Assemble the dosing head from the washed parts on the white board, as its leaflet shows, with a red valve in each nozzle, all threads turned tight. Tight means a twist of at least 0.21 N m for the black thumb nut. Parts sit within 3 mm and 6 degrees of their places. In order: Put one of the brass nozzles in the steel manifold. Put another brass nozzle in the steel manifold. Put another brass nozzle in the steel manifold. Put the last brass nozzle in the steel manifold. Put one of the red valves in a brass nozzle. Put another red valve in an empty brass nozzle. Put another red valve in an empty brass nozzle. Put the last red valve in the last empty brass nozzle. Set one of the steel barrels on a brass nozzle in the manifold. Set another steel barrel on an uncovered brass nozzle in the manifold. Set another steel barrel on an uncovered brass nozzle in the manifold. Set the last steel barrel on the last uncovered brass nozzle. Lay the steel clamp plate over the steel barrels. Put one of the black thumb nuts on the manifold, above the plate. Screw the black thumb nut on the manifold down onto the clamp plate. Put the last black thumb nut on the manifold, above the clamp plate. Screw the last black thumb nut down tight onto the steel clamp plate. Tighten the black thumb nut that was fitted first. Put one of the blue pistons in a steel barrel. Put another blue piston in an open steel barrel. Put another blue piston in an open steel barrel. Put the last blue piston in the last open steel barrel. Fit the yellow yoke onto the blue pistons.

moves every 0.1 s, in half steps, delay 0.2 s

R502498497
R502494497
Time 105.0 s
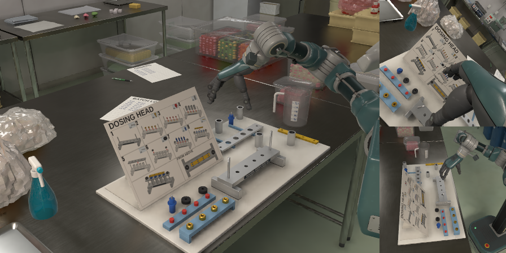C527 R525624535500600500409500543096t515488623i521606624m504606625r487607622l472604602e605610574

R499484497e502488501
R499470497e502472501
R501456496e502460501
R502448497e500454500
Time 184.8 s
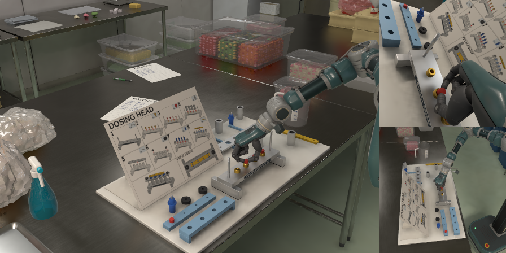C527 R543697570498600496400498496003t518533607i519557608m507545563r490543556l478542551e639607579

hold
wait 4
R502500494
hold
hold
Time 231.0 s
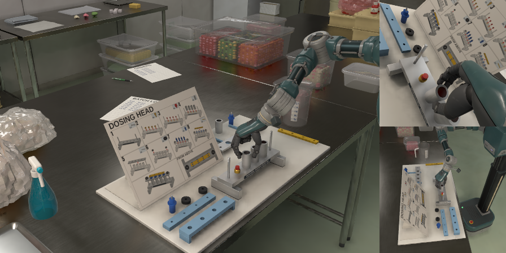C527 R543688569500600498401500513037t515519625i524572626m506571625r490542558l478541552e614612631

R500458507t500497500r500501503
R496464521r500500502l500500502
R491478550r500500502l501499502
R482492579r500499503l501500502
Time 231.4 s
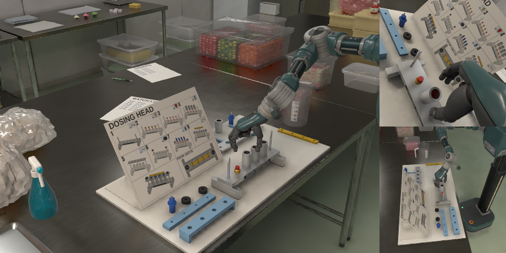C527 R543681570499600498401500513059t515509625i524584625m506584625r490541563l478540557e615608632

R479504600r500500501e542482526
R477510605502498499500r500499501l500500501
R477510608
R478512607
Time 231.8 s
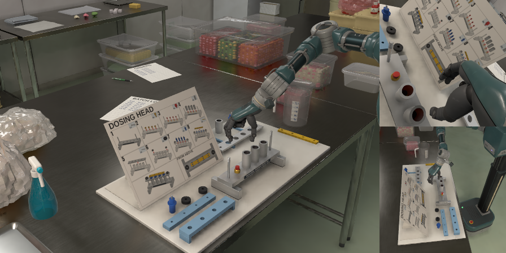C527 R539680587500600498401500513059t515510625i524584625m506584625r490541566l479539559e622604637

R477512608
R477512608e513492506
R477512608e504490502
R477514608
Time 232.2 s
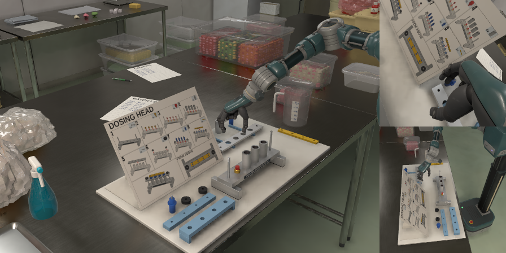C527 R535683610500600499401500512059t515510625i524584625m506584625r490540566l478539560e628602640

R478516607
R478514607503500501500
R478516607
R476516603
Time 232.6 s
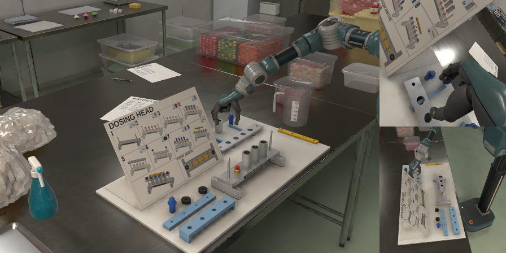C527 R530686632500600499401500513059t515510625i524584625m506584625r490540566l478539560e629601640

R478516595
R483516580
R491520550
R496522524
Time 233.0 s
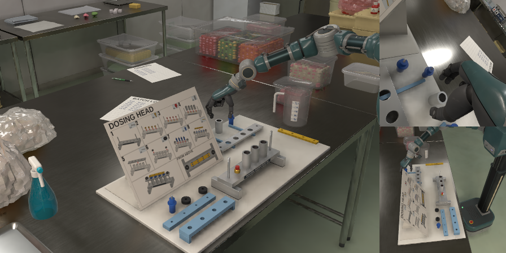C527 R525689653500600499401500513059t515510625i524584625m506584625r490540566l478539560e625608638

R500514504
hold
hold
hold
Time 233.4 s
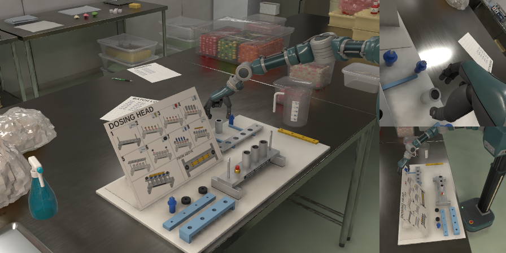C527 R524693659500600500401500513059t515510625i524584625m506584625r490540566l478539560e622614635

hold
R501496495
hold
hold
hold
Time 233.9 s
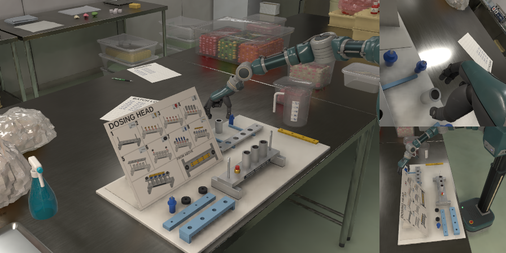C527 R524693659500600500401500512059t515510625i524584625m506584625r490540566l478539560e623614635

R502504496t500502500i499497500m500497500
R504512495t500504500i499495500m500495500
R503520493i500495500
R501524495t500504500i500495500m500495500
R501524495t500504500i500495500m500495500
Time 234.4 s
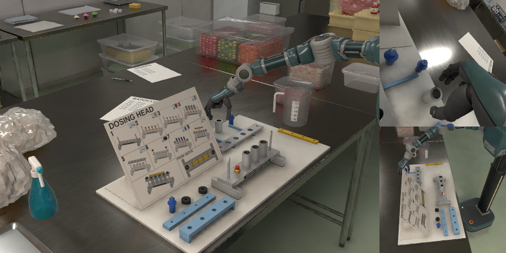C527 R525694659500600500401500513053t515512625i523580625m506581625r490540566l478539560e622615635

R503520498t500504500i500495500m500495500
R502512496t500504500i500495500m500495500
R502506496t500505500i500495500m500495500
Rt500505500i500495500m500495500
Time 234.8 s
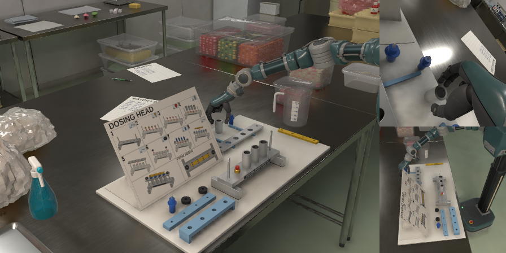C527 R525699658500600500401500512043t515516625i524574625m506575625r490540566l478539560e621618633

Rt500505500i500495500m500495500
Rt500505500i500495500m500495500
Rt500506500i500495500m500495500
Rt500506500i500498500m500495500
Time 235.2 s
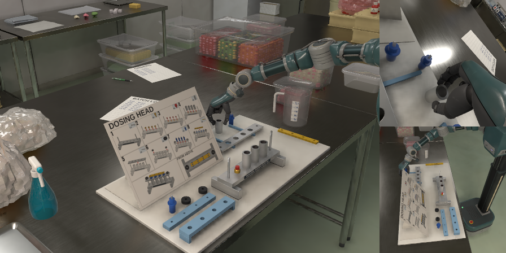C527 R525700658500600500401500513031t515522625i524568625m506568625r490540566l478539560e621619633

Rt500502500i500499500m500499500
Rt500510497i499496498m500496498r500500499l500500499
Rt501518495i499491498m500493497r500500497l501500497
Rt502523493i498489497m500490496
Rm500490496r500500497l501501497
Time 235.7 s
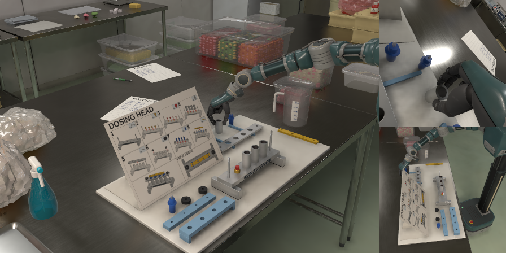C527 R525700658500600500401500513026t515525625i524567625m506566626r490540566l478539560e621619633

Ri498488497m500489496r500500497l501501497
R502496496
R502484496r500500497l500500498
R503472493e502478508
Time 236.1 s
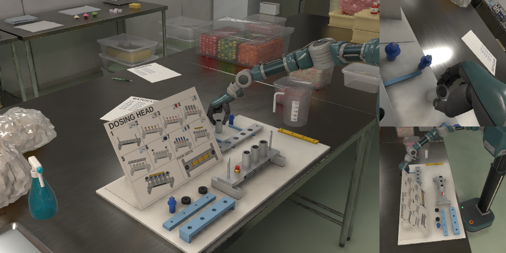C527 R525700658500600500401500513024t515527624i523566625m506565625r490540562l479540556e621619633

R502460480t502522493r500501497l500500498
R506456459
R509452431
R514454407r500501498l500501499
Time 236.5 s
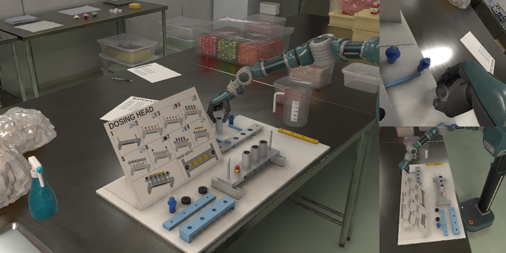C527 R525696657500600500401500512024t515526624i524566626m506565625r490540559l479540553e622615635

R516456392
R514456388
R514458388499500498500r499501499l500501499e501458502
R514460388e495470499
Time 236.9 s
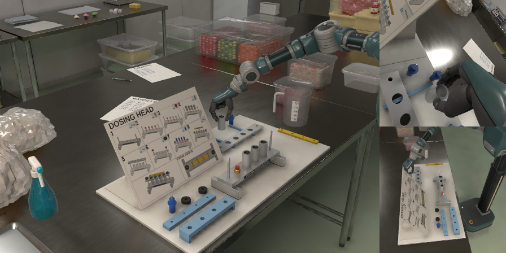C527 R527687641500600501401500512024t515527624i524566626m506565625r490541557l478541552e626603639

R514462388e490474495
R514460388
R514462388
R514462388
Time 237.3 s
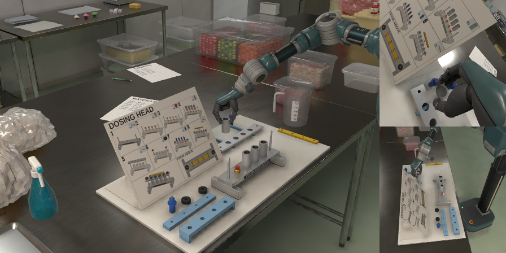C527 R529679619500600500401500512024t515527624i524566626m506565625r490542556l478542551e626596639

R514466388
R514468388e463490478
R513474387e453486470
R512480385
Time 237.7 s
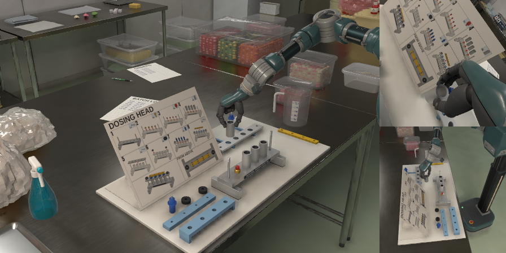C527 R532672597500600500401500512024t515527624i524566626m506565625r490542556l478542551e621594637

R514492384
R514506388
R512530408
R508548432e457532463
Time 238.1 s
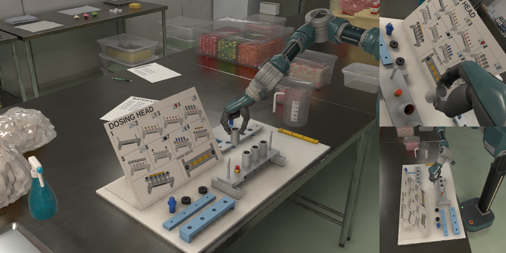C527 R534668574500600500401500512024t515527624i524566626m506565625r490542556l478542551e611593630

R506552464
R504542484
R502524496
hold
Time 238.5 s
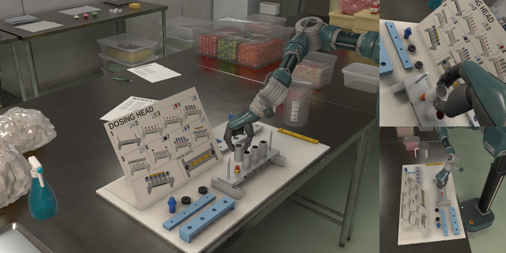C527 R535677559501600500401501512024t515527624i524566626m506565625r490542556l478542551e603599622

hold
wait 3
R500500500
hold
hold
